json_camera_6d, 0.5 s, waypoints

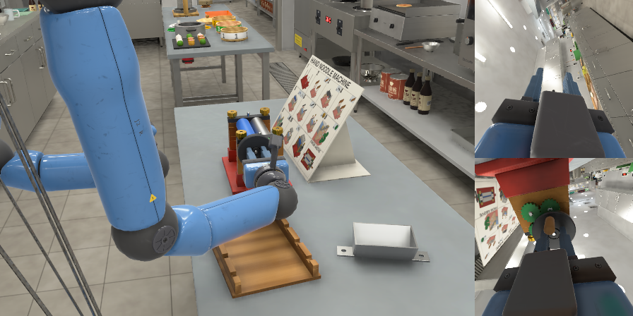R 46 -9 1140, -16 -41 90, -99 10 -13, 23. L -272 -86 1166, -42 -46 78, -52 83 21, 42. Base. Camera 600, -4 -91 -42
{"right": {"position": [0.046, -0.009, 1.140], "rotation": [0.041, 0.904, 0.426, -0.987, 0.104, -0.126], "gripper": 0.023}, "left": {"position": [-0.272, -0.086, 1.166], "rotation": [0.743, 0.324, 0.585, -0.524, 0.826, 0.208], "gripper": 0.042}, "base": [0.000, 0.000, 0.000]}

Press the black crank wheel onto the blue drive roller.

{"right": {"position": [0.047, 0.013, 1.142], "rotation": [0.044, 0.904, 0.424, -0.986, 0.109, -0.130], "gripper": 0.023}, "left": {"position": [-0.273, -0.086, 1.171], "rotation": [0.744, 0.326, 0.583, -0.523, 0.827, 0.205], "gripper": 0.042}, "base": [0.001, 0.001, 0.003]}
